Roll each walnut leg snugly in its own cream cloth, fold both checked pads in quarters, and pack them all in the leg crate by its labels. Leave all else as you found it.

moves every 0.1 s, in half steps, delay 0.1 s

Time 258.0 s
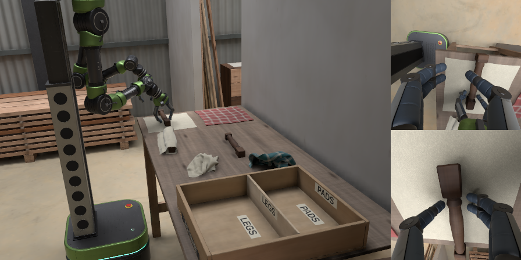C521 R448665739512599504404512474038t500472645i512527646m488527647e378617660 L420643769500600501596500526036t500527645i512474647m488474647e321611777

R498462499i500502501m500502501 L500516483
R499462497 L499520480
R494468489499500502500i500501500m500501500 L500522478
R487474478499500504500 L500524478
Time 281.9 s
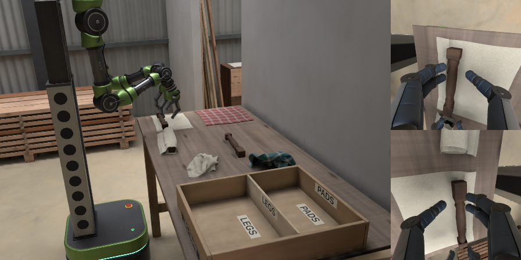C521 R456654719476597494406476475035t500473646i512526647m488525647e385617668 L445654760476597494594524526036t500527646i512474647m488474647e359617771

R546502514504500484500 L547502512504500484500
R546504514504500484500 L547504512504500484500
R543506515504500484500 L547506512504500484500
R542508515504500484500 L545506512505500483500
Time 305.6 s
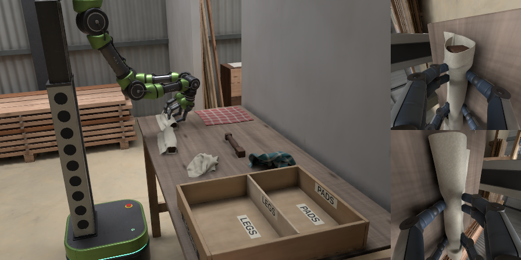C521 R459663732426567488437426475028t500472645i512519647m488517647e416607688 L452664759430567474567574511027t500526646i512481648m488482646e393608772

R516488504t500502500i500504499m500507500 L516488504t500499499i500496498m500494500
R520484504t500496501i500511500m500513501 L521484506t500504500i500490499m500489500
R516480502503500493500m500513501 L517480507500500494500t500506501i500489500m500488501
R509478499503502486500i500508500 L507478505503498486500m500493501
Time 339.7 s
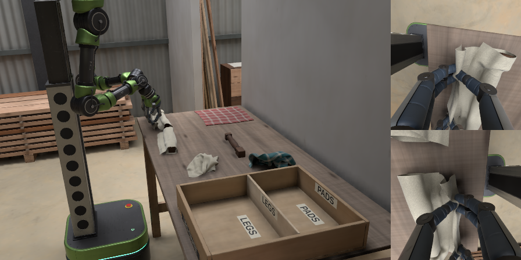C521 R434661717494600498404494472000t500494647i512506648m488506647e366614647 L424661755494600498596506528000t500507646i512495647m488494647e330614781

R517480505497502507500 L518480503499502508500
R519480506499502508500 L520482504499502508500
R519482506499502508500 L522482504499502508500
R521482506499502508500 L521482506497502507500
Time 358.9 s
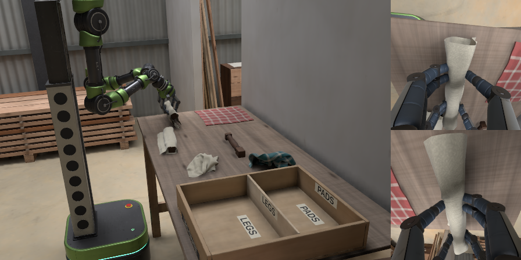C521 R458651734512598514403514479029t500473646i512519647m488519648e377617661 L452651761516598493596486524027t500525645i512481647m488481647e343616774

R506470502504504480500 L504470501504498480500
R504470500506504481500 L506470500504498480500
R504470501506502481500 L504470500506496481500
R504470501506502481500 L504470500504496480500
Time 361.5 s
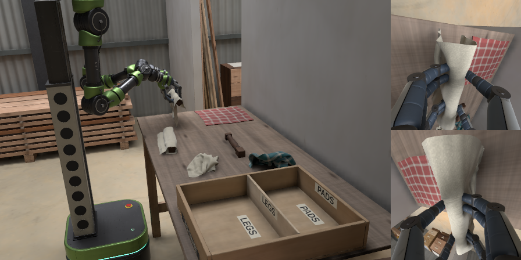C521 R466634736542588520412546485029t500473646i512518647m488520648e375616657 L460634763547588501585455525027t500525645i512482647m488481647e337615776

R533486509501502492500 L533486509501498492500
R529492507501502492500 L529490507501500492500
R517500505501502492500 L517498505501500492500
R502512501503502493500 L502512501501498492500
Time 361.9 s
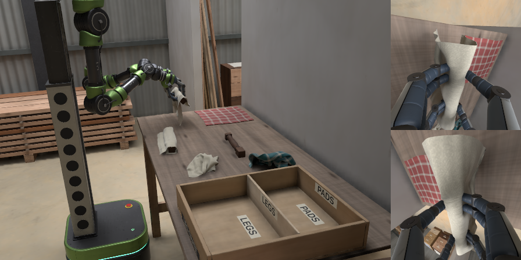C521 R471633737546587520414549485029t500473646i512518647m488520648e377617660 L465633765550587502584451525027t500525645i512482647m488481647e340616774

R486522497503502493500 L488524497501498492500
R477526493503502493500 L477526493501498492500
R471522493503500493500 L471524491501498492500
R467516491501502492500 L467518491
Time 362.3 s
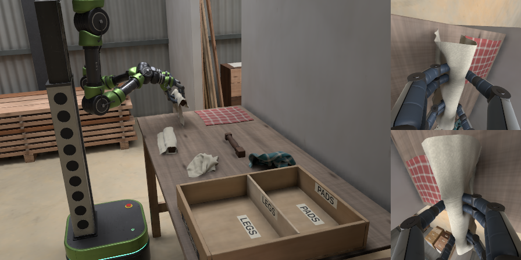C521 R470636737550584521416553486029t500473646i512518647m488520648e375616658 L464636764554584503581447525027t500525645i512482647m488480647e337615775

R463514490501502492500 L463514490500498494500
R463512490503502493500 L463512490500498494500
R463512490502500494500 L463512490501500492500
R465514490502500494500 L465514490
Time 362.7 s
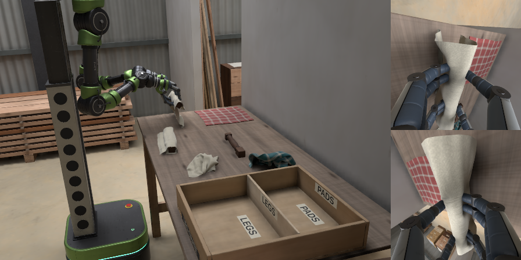C521 R464639736553582521418556487029t500473646i512518647m488520648e372615652 L458639763557582504579444525027t500525645i512482647m488480648e331614778

R467518491502500494500 L467516491502500494500
R469522492502502494500 L469520492502498494500
R471524493502502494500 L471524493500498494500
R473526493502502494500 L473526493500498494500
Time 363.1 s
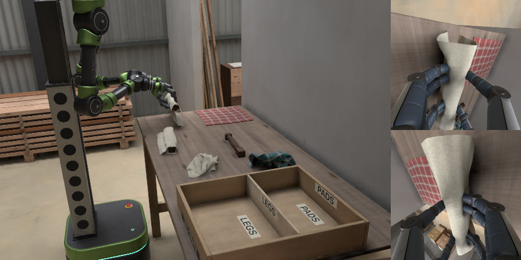C521 R459642734556580522420559488029t500473646i512518647m488520648e370614646 L453642761560580505577441524027t500525645i512482647m488480648e325612781

R473528493500502494500 L473528493500498494500
R474528494501502492500 L474528494500498494500
R475528492 L475528492500498494500
R475530492502500494500 L475530492500498494500
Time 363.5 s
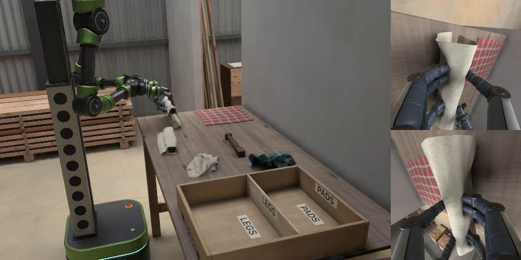C521 R455647733559578522423562489029t500473646i512518647m488520648e370613642 L449647760563578506575438524027t500525645i512482647m488480648e321610785

R473528491502500494500 L473528491501498492500
R473528493502502494500 L473528493
R473526493502502494500 L473526493500500494500
R473528493502502494500 L473528493500500494500
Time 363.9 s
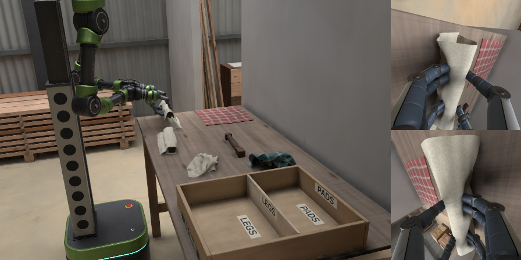C521 R450652732562575522425565490029t500473646i512518647m488520648e370612639 L444651759565575507572435524027t500525645i512482647m488480648e319609789

R473526493502502494500 L473526491500498494500
R474526494502502494500 L473528491502498494500
R474526494502500494500 L475526492502498494500
R474526494502500494500 L475526492500498494500
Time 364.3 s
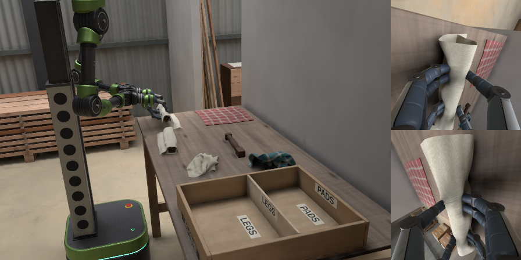C521 R446656731564573523427567491029t500473646i512518647m488520648e372612636 L440656758568573508570432524027t500525645i512482647m488480648e319608793

R475524492502500494500 L477524493
R477522493502502494500 L477522493500500496500
R479520494 L479518494501500496500
R483516495 L481516494501500496500
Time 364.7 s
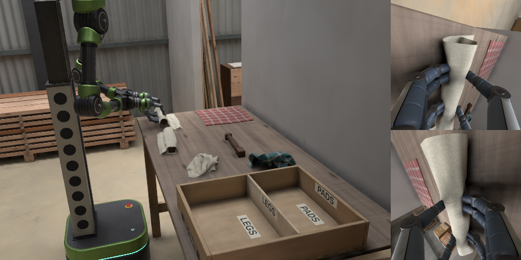C521 R442660730567571523429570491029t500473646i512518647m488520648e374611634 L436660757570571509568430523027t500525645i512482647m488480648e319607797

R484514496501500498500 L484514496
R486512497 L486512497
R486510497 L488510497
R488508497 L490508498
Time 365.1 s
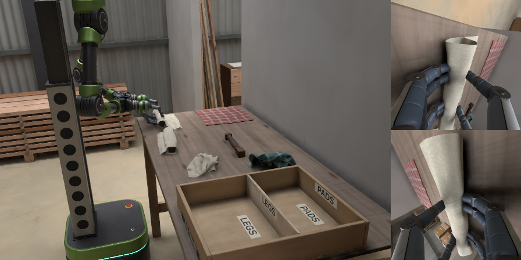C521 R440663729568570524430571491029t500473646i512518647m488520648e376611633 L434663756571570509567429523027t500525645i512482647m488480648e321607799

R492506499 L493506497
L494504498
hold
R498500499 L498500499
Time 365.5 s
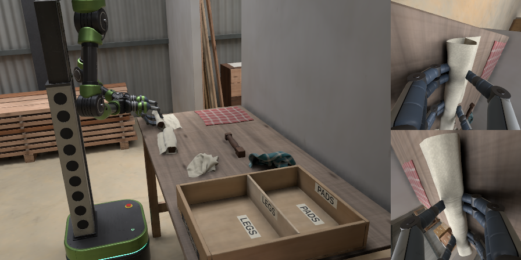C521 R439664729568570524430571492029t500473646i512518647m488520648e377611633 L433664756571570509567429523027t500525645i512482647m488480648e321607800

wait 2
R498500499 L498500499
R498502499499500502500 L498502499499500502500
R496504499 L496504499
R496504499499500504500 L496504499499500504500
R496504499
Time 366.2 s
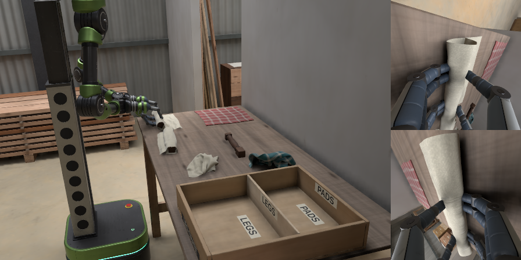C521 R438664729567571523429570491029t500473646i512518647m488520648e377611633 L432664756570571509568430523027t500525645i512482647m488480648e321607800

R498502499
hold
hold
R494496498t500516495i500489496m500487495 L494494498t500486496i500511496m500513496
R489490496t500509497i500497498m500495497 L488488497t500493498i500503497m500505497
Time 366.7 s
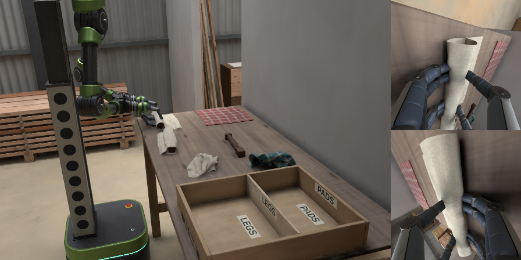C521 R438665729566571523428569491029t500473646i512518647m488520648e377611633 L432665756570571509568431523027t500525645i512482647m488480648e321607800

R483484495499500502500t500501500i500506500m500504499 L483482495499500504500t500501500i500494499m500496499
R481478494499500508500t500498500i500509500m500507499 L483478495497500507500t500503500i500492499m500493499
R486478497495498517500i500509500m500506500 L488480497495500517500t500504501i500491500m500493499
R495480496494498526500i500505500 L494482498494502526500i500495501m500496500
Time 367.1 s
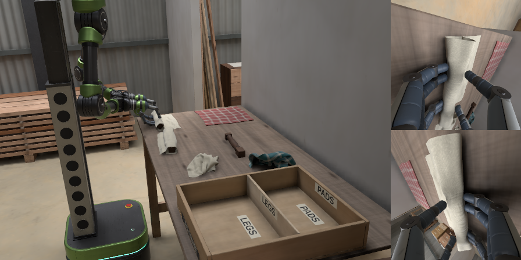C521 R435662728564573523427567490034t500473645i512524647m488525647e378610631 L430662755568573508570433524033t500526645i512476646m488475647e321606803

R501482498494496532500t500499500 L500484500494504532500i500498500
R503484499493496534500 L502486501493504534500
R503486499493496534500i500499500 L502488501493504534500
R504490501493496534500 L502490501491504533500
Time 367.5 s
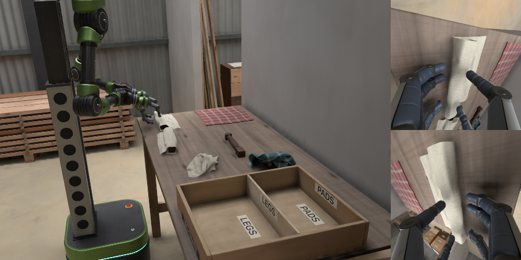C521 R435660728550584520416552486039t500472645i512528647m488527647e374610631 L429660755553585504581448525038t500528646i512473646m488473647e317605799

R504492501493496534500 L504492500491504533500
R504496501493496534500 L504494500491504533500
R504496500493496534500 L506496500493504534500
R506498500493496534500 L504498501493504534500
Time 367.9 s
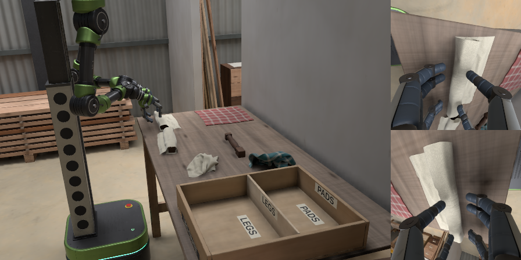C521 R435659728531593517408534483038t500472645i512527647m488527647e370611634 L429659755536593499590465525038t500528646i512473646m488473647e316607792

R507498503493496534500 L506498500493506534500
R507500503491496533500 L508498501490506535500
R509498504491496533500 L508500501490504535500
R508500501493496534500 L510500502492504536500
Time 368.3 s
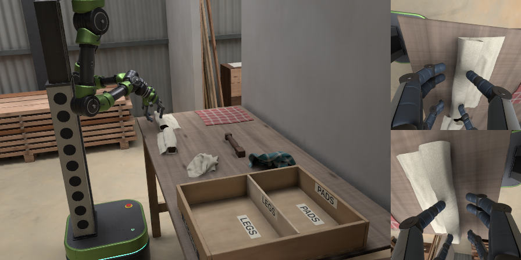C521 R436659728512598513403515480038t500472645i512527647m488527647e368613642 L430659755517598493596485524038t500528646i512473646m488473647e321611783

R508500501494496532500 L508502501494504532500
R506500500493496527500 L508500501494504526500
R506500502494498519500 L504500500494502519500
R504500501497498514500 L504500500497502514500
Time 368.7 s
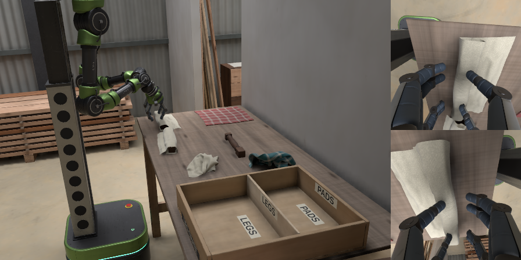C521 R437659728494599510403497477038t500472645i512527647m488527647e370615651 L431660756499599489597503522038t500528646i512473646m488473647e330614778

L500500500
hold
R498500499499500502500 L498500499499500502500
R498500499499500502500 L498500499
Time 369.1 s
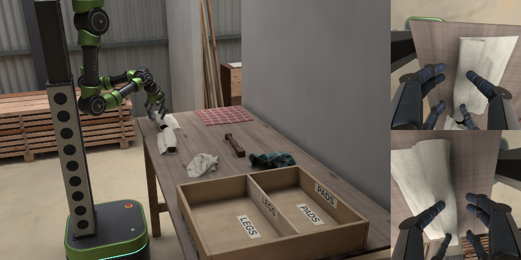C521 R438659728490599509403492477038t500472645i512527647m488527647e372616654 L432659756495599488597508522039t500528646i512473646m488473647e334615776

hold
Rt500501501
R500500500t500498501i500503500m500502500 L500500500499500502500t500502499i500498500m500498500
R502500501499500502500 L504498501t500503499
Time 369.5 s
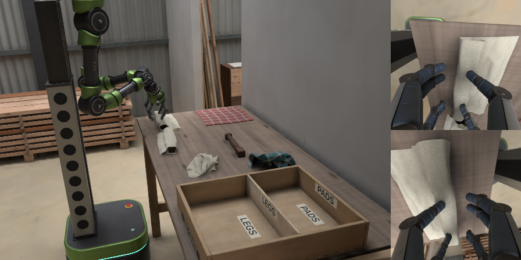C521 R438659728489599508403492477038t500472646i512527647m488527647e372616654 L432659756494599488597508522039t500528646i512473646m488473647e334615776

R507498503498500506500t500497500 L510496502500500506500
R516496504499500508500 L516494504499500508500t500501500i500499500
R519496506498498510500 L517496505498502510500
R521496506497498512500 L517496505497502512500
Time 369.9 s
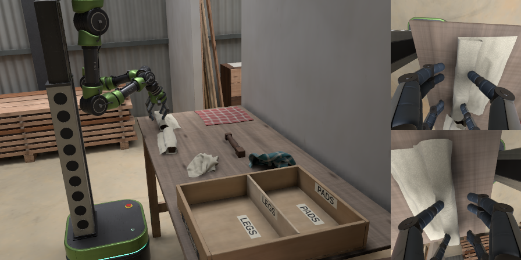C521 R439659729486599508403488477044t500469646i512529647m488529647e373616656 L433659756491599487597512522043t500531645i512471646m488471647e337615775

R517498505497498514500t500501500 L517498505497502512500
R516502504497498514500 L516502504497502514500
R512506503497498514500 L514506503497502514500
R510510502497498512500 L510510502497500514500
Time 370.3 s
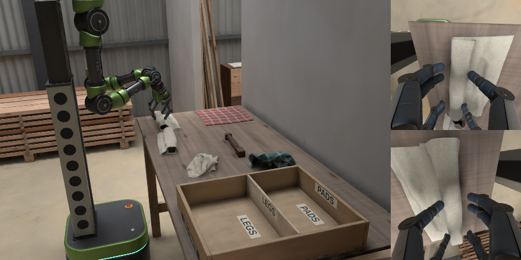C521 R442659730479598506405481476043t500469646i512530647m488529647e377617661 L436659757483598486596519520043t500531645i512471646m488471647e343616773

R508514501497498512500 L506514500497502512500
R504516500497500514500 L504516501497502512500
R502518501497500514500 L500518500497502512500
R500518500497500512500 L500518500497500512500
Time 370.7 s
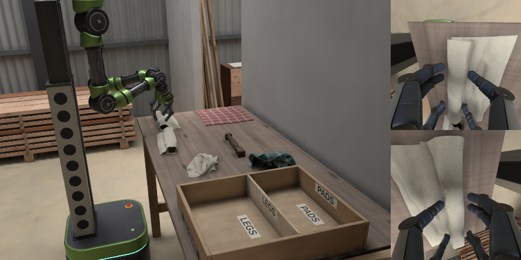C521 R444662730471596504407473476043t500469646i512530647m488529647e381617665 L437662757476596484594527519043t500531645i512471646m488471647e349617772

R498518499498498510500 L498516499497500512500
R496514499499498508500 L496514499
R496508499 L496510499500502506500
R496504499499500502500
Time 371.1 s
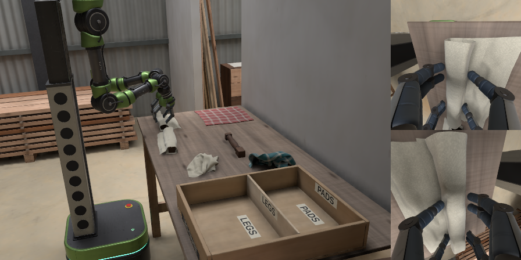C521 R444664730465594502409467475043t500469646i512530647m488529647e383617667 L437664757470594483593533518043t500531645i512471646m488471647e352617772

hold
hold
Lt500500501
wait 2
Rt500500499
Rt500505500i500495500m500495500 Lt500495500i500504500m500504500
Rt500505500 Lt500494500m500505500
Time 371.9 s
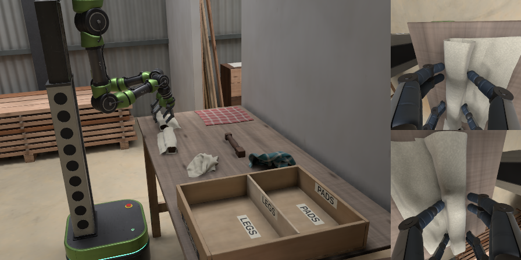C521 R443665730465594502409467475043t500470646i512530647m488529647e383617667 L437665757469594483592534518043t500531646i512471646m488471647e353617772

Rt500505500i500494500m500494500 Lt500494500i500505500m500505500
Rt500505500i500494500m500494500 Lt500494500i500504500m500505500
Rt500505500i500494500m500494500 Lt500494500i500504500m500505500
Rt500505500i500494500m500494500 Lt500494500i500504500m500505500
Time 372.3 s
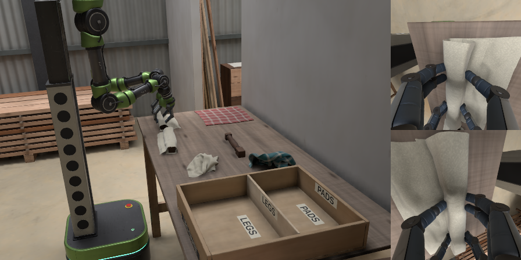C521 R443665730465594502409466475031t500475646i512523647m488523647e383617667 L437665757469594483592534518031t500524646i512476646m488476647e353617772

Rt500506500i500494500m500494500 L498498499t500494500i500505500m500505500
Rt500502499i500493499m500493499 Lt500498499m500506500
Ri500492499m500492499 Li500506500m500507500
Rt500506498i500495498m500495498 Li500507500m500508499
Rt500512497i500493497m500493497 Lm500509499
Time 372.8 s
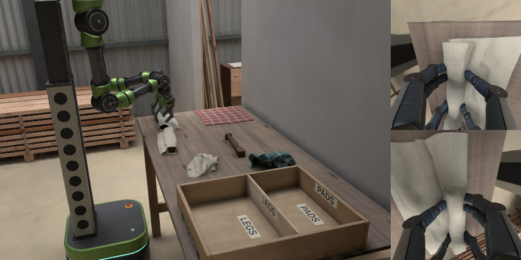C521 R443665730465594502409466475029t500474646i512520648m488520648e383617667 L437665757469594483592534518028t500524647i512478647m488479648e353617772

Rt500517495i500489496m500489496 Lt500497499i500508499m500504499
Rt500519494i500487495m500487495 Li500509499
Li500504498m500505498
Lt500491497i500508497m500509497
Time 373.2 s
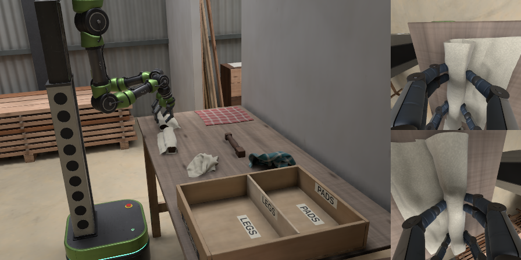C521 R443665730465594502409467475028t500475646i512521647m488520647e383617667 L437665757469593483592534517028t500526647i512480648m488481648e353617772

Ri500487496m500488496 Lt500486496i500511496m500512496
Lt500482494i500514495m500515495
Lt500483494
hold
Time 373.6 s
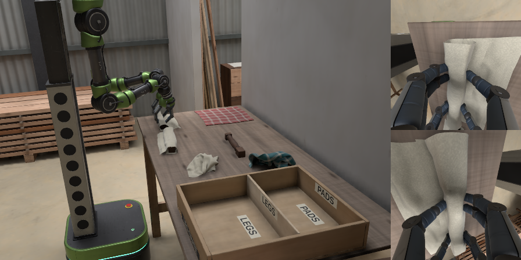C521 R443665730465594502409466475028t500475646i512521647m488519647e383617667 L437665757469593483592534517028t500525646i512481648m488481648e353617772

hold
R496498500501500498500 L498498499500498496500
R496496500502500494500 L496496499501498492500
R494494500503500488500 L494496498503498488500
R492494499505502483500 L493494497505498483500
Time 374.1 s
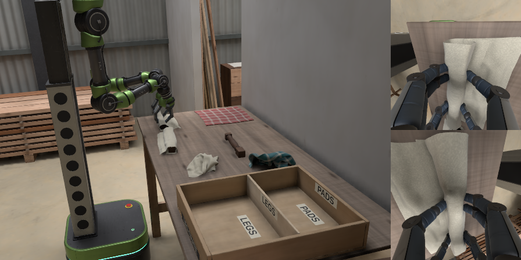C521 R443665730467594503408468476028t500475646i512521647m488520647e383617666 L437665757471594483593532518027t500525646i512481648m488481648e352617772

R488492497507502477500 L491494496505498476500
R486492497507502473500 L488494497507496473500
R486492497508502469500 L486494497506496468500
R486494497507504466500 L484494496507496466500
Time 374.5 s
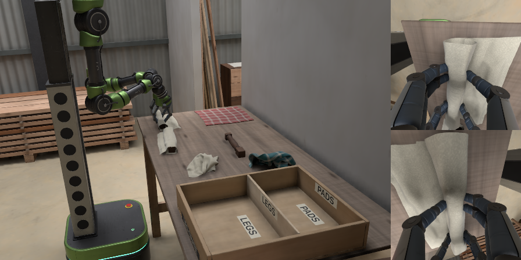C521 R442664730480598506405482476028t500475646i512521647m488520647e378617661 L436664757484598486596519520027t500525646i512481648m488481648e344616773

R486494497507504466500 L484494496508496464500
R484494496508504464500 L484496496508496464500
R484494496510504465500 L486496497508496464500
R484496496510504465500 L486496497508496464500
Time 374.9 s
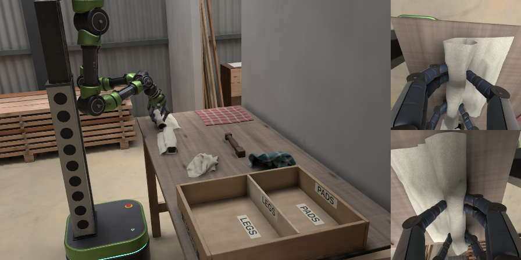C521 R440663729500599510403502478028t500475646i512521647m488520647e371615653 L434663756504599490597498523027t500525646i512481648m488481648e332614777

R486498497508504464500 L486498497510496465500
R486500497508504464500 L484500496510496463500
R486500497508504464500 L486502497509496463500
R486500497508504464500 L486502497508496464500
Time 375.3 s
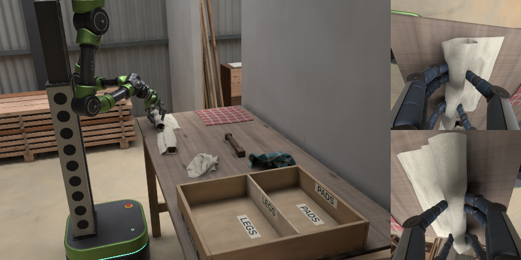C521 R439663729520597515405523481027t500477646i512521647m488520647e368613643 L433663756525597496594477524026t500524646i512481648m488482648e322611783

R486504497508504464500t500516495 L486502497508496464500
R486506497508502464500 L486504497508496464500
R489506496508502464500 L489506496508496464500
R489508496508504464500 L489506496508496464500
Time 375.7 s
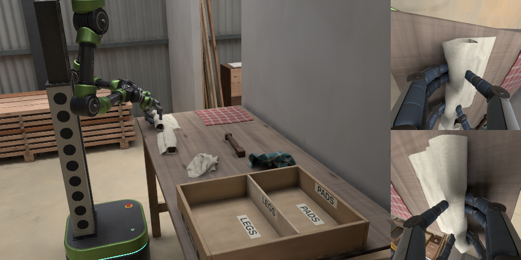C521 R437663728540590519411543484025t500478646i512520647m488520647e370611635 L431663756544590501587457525025t500524645i512482647m488482648e317608791

R489508496509504467500 L491506496507496466500
R490508498509504467500 L493506497506496468500
R492508499507504471500 L494508498506496470500
R494506498505504476500t500514495i500489496 L494506498506496474500
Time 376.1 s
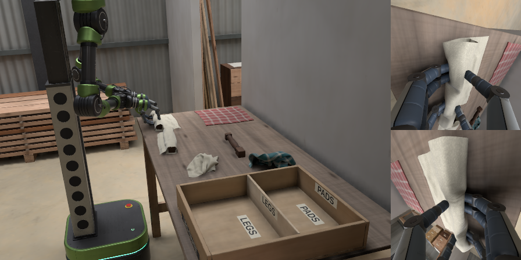C521 R435663728557579522421560488016t500482644i512516646m488516646e375610631 L429664755560580506577440524018t500520644i512486646m488486647e318606800

R494506498503502482500t500505499i500496499m500496499 L494506498504498480500t500493499i500504499m500506498
R497506497503502488500t500502500i500499500 L498506499503498486500t500495499i500502500m500504499
R499506497t500500501i500501501m500501501 Lt500494499i500502500m500505499
Ri500500501m500500501 Lt500492498i500503499m500506498
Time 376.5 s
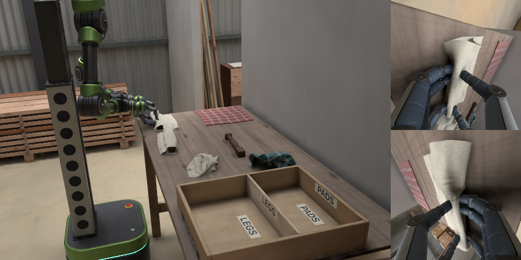C521 R435664728565572524428569491007t500486643i512511645m488510644e378610631 L429664755569572508569431523008t500516643i512491644m488491645e322606804

Rt500501500 Lt500491497i500504498
R503504499t500503500i500498500m500499500 Lt500490497i500504499m500507498
Rt500504499i500497499m500498499 Li500504499
Rt500505499m500497499
Rt500505498i500496499m500497499 Lm500507497
Rt500502499i500499500m500499500 Lt500490496i500504498
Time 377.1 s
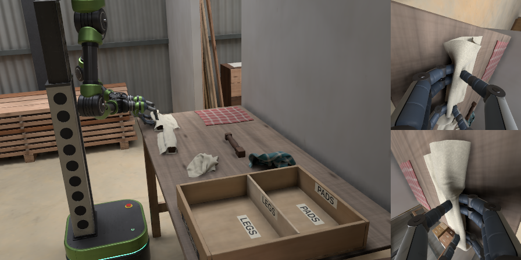C521 R434663728566571524429569491007t500486644i512511645m488510645e379610631 L428664755570571508568430523006t500516644i512493644m488492646e322606804

Rt500503499i500498500m500499500 Lm500507497
Rt500504499i500498499m500498500
R500500500500500500500t500505499i500497499 L500500500500500500500i500504499
Rt500506498m500497499
Rt500504499m500498500
R503502499i500499500 Lt500495499i500503499m500504499
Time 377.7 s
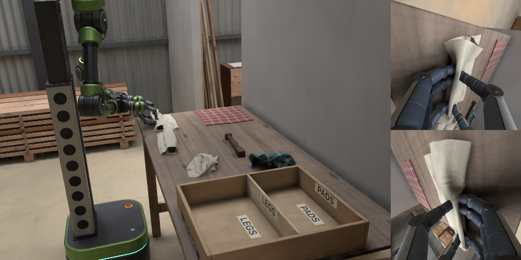C521 R434663728566571524429570491003t500489643i512509645m488508645e379610631 L428664754571570508568430522000t500510642i512496644m488496644e322606805

Rt500502500i500498500
R500500500500500500500t500503499m500499499 L500500500500500500500t500495499
Rt500504499i500497499m500498499 Li500503499m500504498
Rt500505498i500496498m500497499 Lt500494498i500504499m500505498
Rt500505498i500495498m500497499
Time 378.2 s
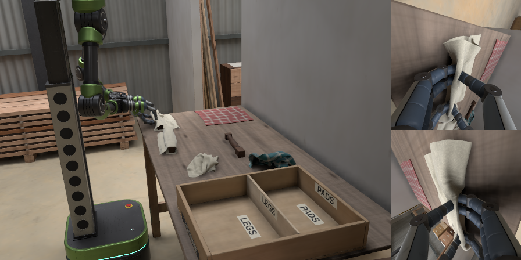C521 R434663728566571524429570491000t500491643i512508645m488506644e379610631 L428663754571570508567430522000t500509642i512496644m488497644e322606805

Rt500504499i500496499 Lt500495499i500503499m500504499
R501506498499502502500t500496501i500505501m500506501 L501506503499498502500t500503501i500494501m500495501
R503508497t500484503i500516502m500518503 L502508505t500515502i500481502m500481502
R503508497497502501500t500478502i500522501m500523502 L502508505500498504500t500521503i500475502m500475502
Rt500480502i500518501 Lt500520502m500479502
